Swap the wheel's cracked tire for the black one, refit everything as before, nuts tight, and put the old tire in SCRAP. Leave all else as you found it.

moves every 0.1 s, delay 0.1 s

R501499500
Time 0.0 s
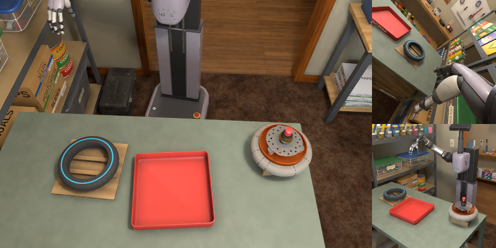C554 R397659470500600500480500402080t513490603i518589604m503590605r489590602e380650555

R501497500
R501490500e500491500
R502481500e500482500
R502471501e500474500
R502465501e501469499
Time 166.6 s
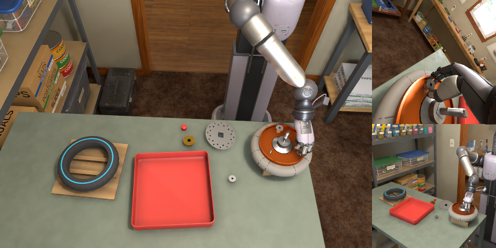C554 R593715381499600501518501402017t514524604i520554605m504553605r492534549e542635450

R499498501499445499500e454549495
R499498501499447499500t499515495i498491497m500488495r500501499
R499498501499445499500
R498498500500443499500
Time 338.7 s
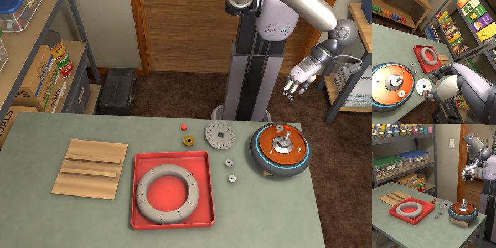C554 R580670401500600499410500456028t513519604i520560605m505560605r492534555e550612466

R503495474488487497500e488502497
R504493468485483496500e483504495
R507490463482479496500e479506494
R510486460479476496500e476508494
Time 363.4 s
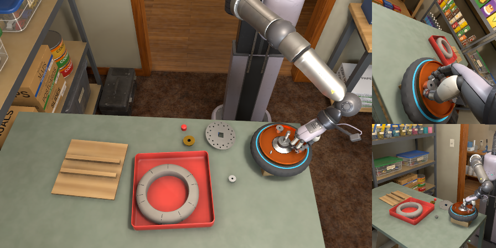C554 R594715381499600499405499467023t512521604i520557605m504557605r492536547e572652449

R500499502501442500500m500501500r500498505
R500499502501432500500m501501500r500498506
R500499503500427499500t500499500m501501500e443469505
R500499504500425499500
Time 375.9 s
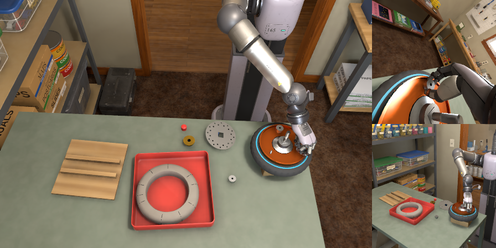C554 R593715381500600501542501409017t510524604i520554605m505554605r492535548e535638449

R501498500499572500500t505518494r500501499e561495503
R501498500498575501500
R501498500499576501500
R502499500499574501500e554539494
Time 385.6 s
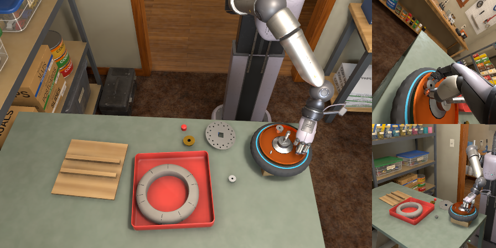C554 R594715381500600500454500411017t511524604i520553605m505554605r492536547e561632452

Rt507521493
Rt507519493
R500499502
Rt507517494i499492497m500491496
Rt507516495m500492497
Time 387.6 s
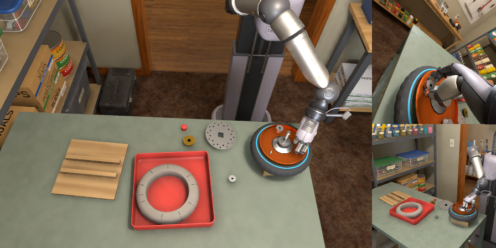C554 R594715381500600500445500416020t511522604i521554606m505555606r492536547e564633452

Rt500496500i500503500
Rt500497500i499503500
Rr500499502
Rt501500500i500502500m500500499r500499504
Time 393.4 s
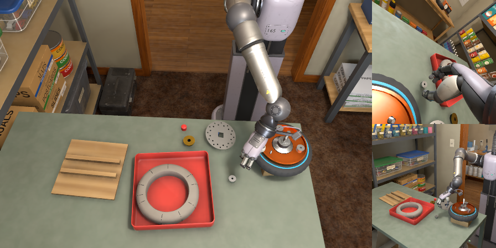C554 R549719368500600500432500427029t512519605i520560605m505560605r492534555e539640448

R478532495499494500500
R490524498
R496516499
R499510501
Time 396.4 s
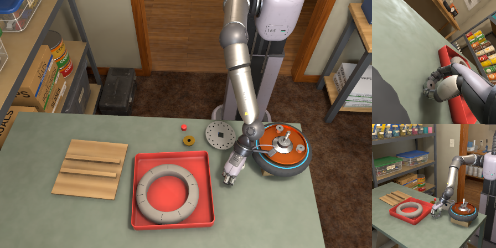C554 R539740365500600500438500421020t513523604i520555605m505556605r492534555e536654445

Ri499492498
Ri499491497m500490496r500500498
Rr500500498
Rr500500498
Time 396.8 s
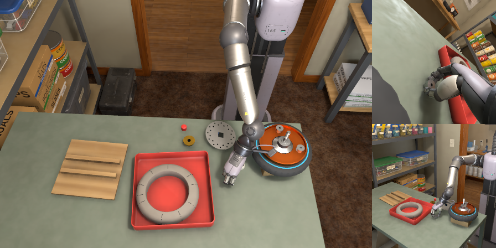C554 R539740365500600500438500421017t513525604i520554605m505556605r492534552e536654445

Rr500500498
hold
Ri498492498r500501498
R501497501500498500500
R504486503500489500500
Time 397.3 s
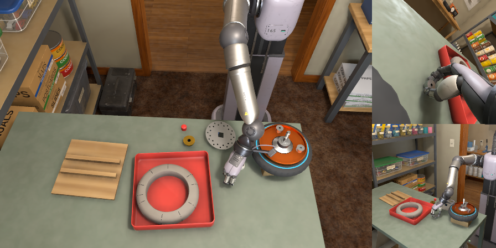C554 R539740365500600500438500421017t513525604i520554605m506556605r492534549e536654445

R509472505500477500500r500501499e481474509
R519458510500463500500e472462516
R529448515500452500500e466460521
R539444519500445500500e462466524
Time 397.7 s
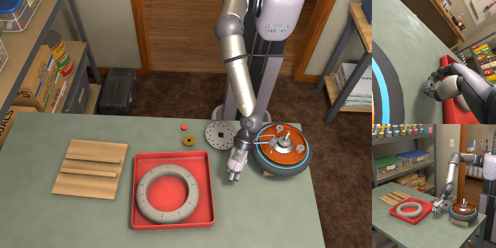C554 R542731366500600500461500408017t513525604i520554605m506556605r492536548e532647447

R545444521500442500500e458479525
R549446523500440500500e458495521
R550450523499441500500e462508516
R547458522499447500500e472516509
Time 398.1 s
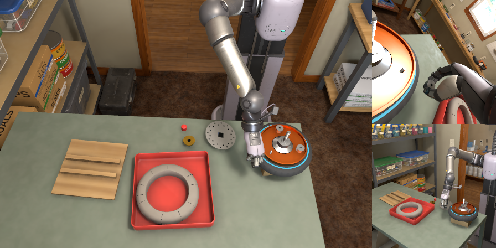C554 R556715373499600501521501402017t513525604i520554605m506556605r492536548e520639454

R541469520499455499500e483518503
R530486515500468499500e492518498
R520499510500479499500
R511508505500488500500
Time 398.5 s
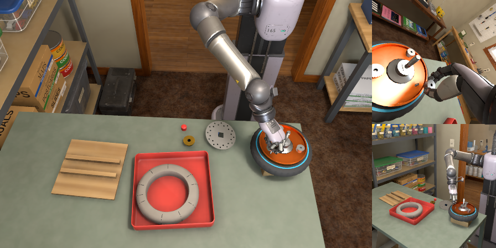C554 R567706379500600500563500422017t513525604i520554605m506556605r492536548e513643456

R505510503
R503508502
R502505501
hold
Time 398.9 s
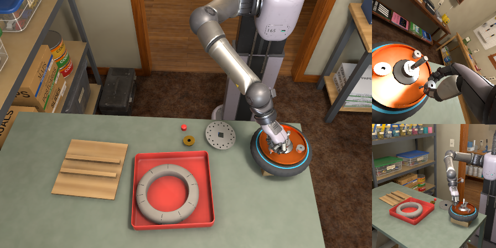C554 R569709379500600500569500427016t513525604i520553605m506556605r492536548e512646455

hold
R501500501
hold
Rt500517494i499494498r500501499
hold
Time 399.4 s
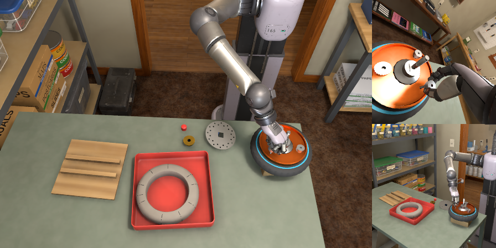C554 R569710379500600500569500427016t513525604i520553605m506556605r492536548e513647455

hold
R502500502
R503501503
R504503503
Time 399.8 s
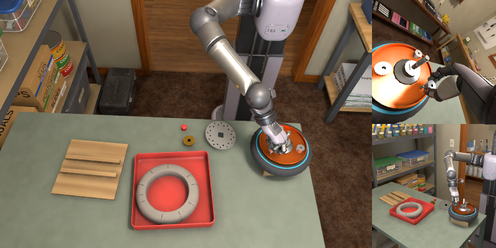C554 R569710379500600500569500427016t513526604i520553605m506556605r492537547e513647455

R503505502
R502506501
R501507501
R501505501
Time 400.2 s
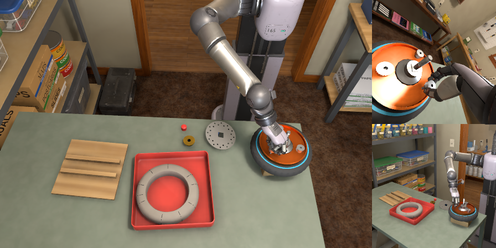C554 R570711380500600500569500427016t513526604i520553605m506556605r492537547e513647455

hold
hold
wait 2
R500502500
R499505499500503500500
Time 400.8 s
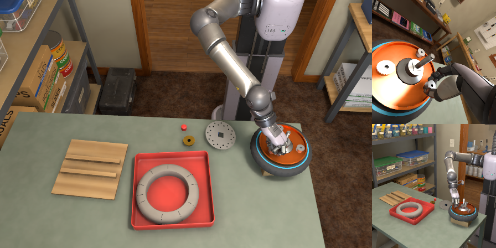C554 R570713380500600500569500427016t513526604i520553605m506556605r492537547e513647455

R500506499500516500500
R501504500500531500500
R501501500500542500500
R500500500500547500500
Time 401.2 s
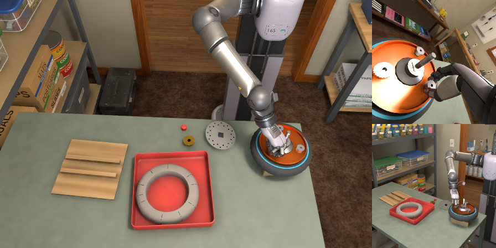C554 R570714380500600500559500419016t513525604i520553605m506556605r492537547e515644454

R499500500500552500500
R498499499500560500500
R498499499499568500500
R498499499499574500500t501516495m499488496
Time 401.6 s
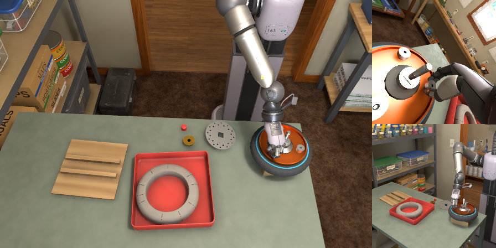C554 R570714380500600501509501400016t512526604i520553605m506557605r492537547e535628455

R498499500498577501500
R498500501499577501500e550528487
R499500502499576501500t499518494i499495498m500491496
R500500502500572500500
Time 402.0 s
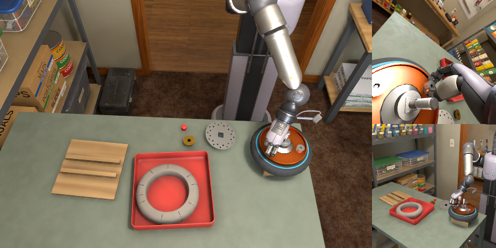C554 R570714379500600500434500425016t514524604i520552605m505554604r492537547e555629453

R500500503500568499500t499516495i500497499m500493497
R501500504501552499500t500507498i500499500m500497499
R501500504501532499500t501499500i500501500m499500500
R501499504501501499500t501498500i500502500m500501500e498501499
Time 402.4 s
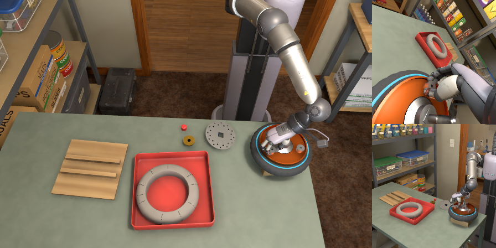C554 R570714378499600499401499489017t513524604i520552604m505556605r492537547e565645448

R501499504500474500500t501497500i500503500m500502500e487469506
R501498503500452500500t500496500i500503500m500503500
R501498503500438500500m500502500
R501498503501429500500i500502500r500500501
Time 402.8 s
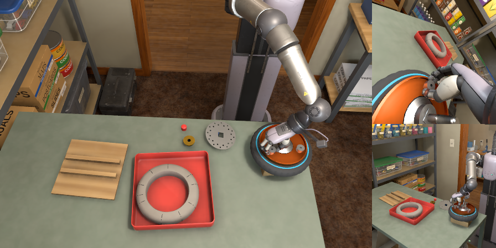C554 R569714379499600500403499477023t514521604i520555605m505558605r492537547e563641449

R501499503501425500500i500502500r500499504e460458517
R501500504501424499500t499500500i500502500r500497505
R502500504501424499500r500498505
R502500504501427499500
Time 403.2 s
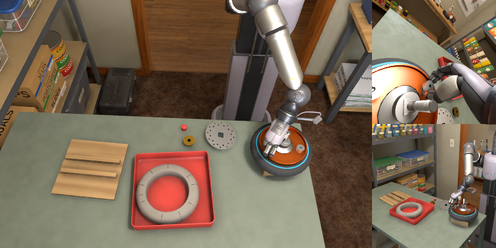C554 R569714379499600500448500415027t513519604i520558605m505559605r492535550e552627454

R503500503500433499500i499501500r500500503e426518501
R502499501499441499500i499501501
R500499500499446499500i500501501
R498498499498448500500r500500501
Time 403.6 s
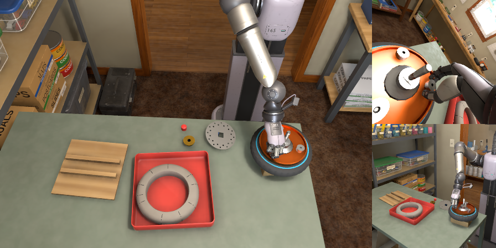C554 R570715380500600502520502402028t513519604i520559605m505559605r492534554e531629455

R497498499499447500500
R497498499499445500500
R498498500499443499500t500504500i500495500m500497501
R499499500499438499500t500505500i500494500m500496501
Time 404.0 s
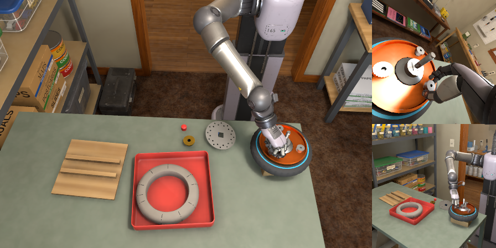C554 R570714379499600501569502428028t513519604i520560606m505559605r492534555e515648454

R501499500499435499500t500505500i500494500m500495500
R502499501499447498500t500502500i500498499m500498499
R502499503499466498500t500504499i499495499m500498499
R501499503499500499500t500512497i499493498m500495498r500500498e495504502
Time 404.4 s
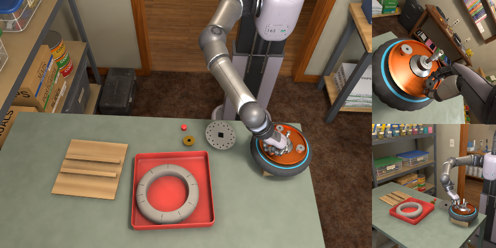C554 R569714379499600501599501485020t513523605i521556606m505555605r492534555e522661448

R501499502500531500500t501519493i498490497m500492497
R501498502500553500500r500500498
R501498502499561500500t502519494i498489497m500491497r500500498
R502498502499561499500r500500498
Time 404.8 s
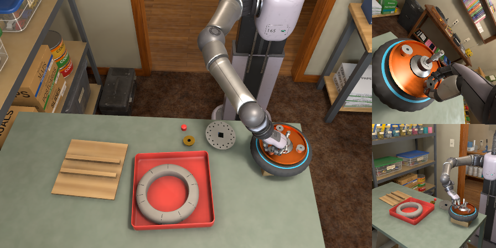C554 R569714379499600501595501469017t512525604i520555605m505554605r492534553e517659450

R503499502499557499500r500500498
R503499502500554498500r500500498
R502499502500552498500
R501499502500551499500t505520493i499492497r500500498e571439504
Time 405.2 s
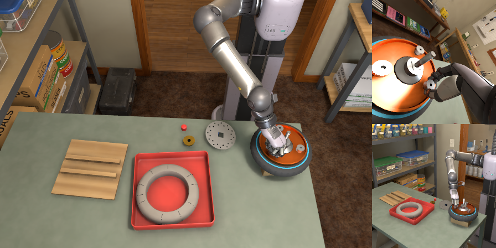C554 R570715379499600500558501419017t510524604i520553605m506554605r492534551e517642454

R501499502500555500500t507519494r500500498
R500498501499563500500e586468504
R501498501499571501500
R501498500498575501500i498490497m499489495r500501499
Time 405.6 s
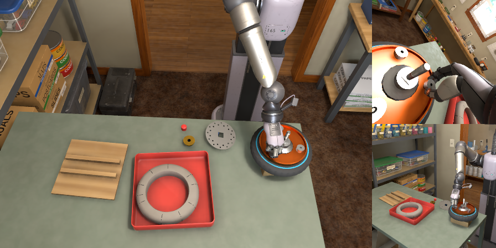C554 R569715379500600502504502400017t511525604i521554605m506555605r492534548e540625455

R502498500498577501500e555521491
R502498500499577501500
R503498500500575501500t503520493m500492497r500501499
R503499500500571500500
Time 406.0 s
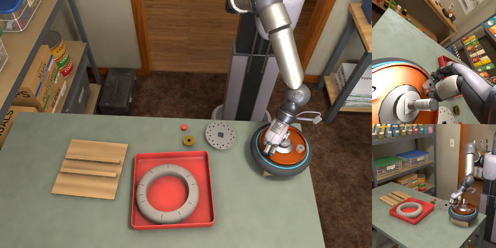C554 R569714379500600500430500429017t513523605i520553605m505552604r492535548e559629454

R503499501500564500500t503515496i499495499m500496499
R503499502500546499500t502505499i500499500m500498499
R503499502501524499500t502499500i500501500m500500499r500499501
R502499501501493500500t502498500i500502500m500501499e494493502
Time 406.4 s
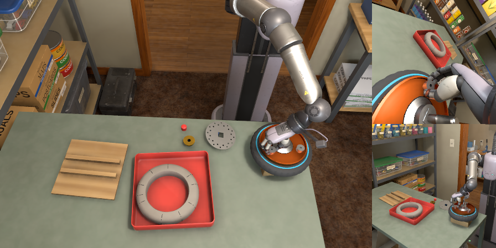C554 R569714379499600499400499492018t511523605i520553605m505554605r492536547e567645448

R502499502501467500500t502497500i500504499m500502499e483466507
R502499502500447500500t501496500i500505500m500503500
R503499503501435499500t501497500e470446517
R503499504501428499500
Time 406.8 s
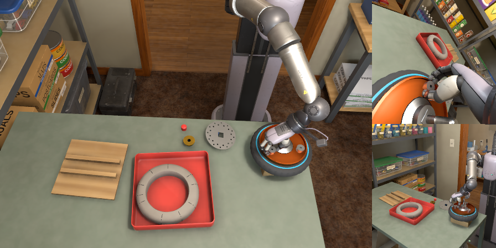C554 R569714378499600499404499472025t513519605i520557605m505556604r492535548e564640449

R503500504501425500500t501500500m500501500r500500502
R503500505501423500500t500501500i500501500m500502500r500499504
R503500504501423499500r500499505
R502500504501428499500t499501500r500499505
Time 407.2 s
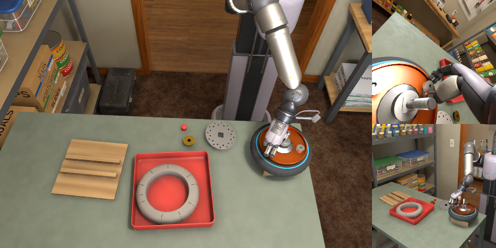C554 R569714379499600500453500412028t513518605i520559605m505558605r492534550e553626455

R502500502500436499500
R501500501499443499500r500500502
R500499499499447499500
R498498499499449499500
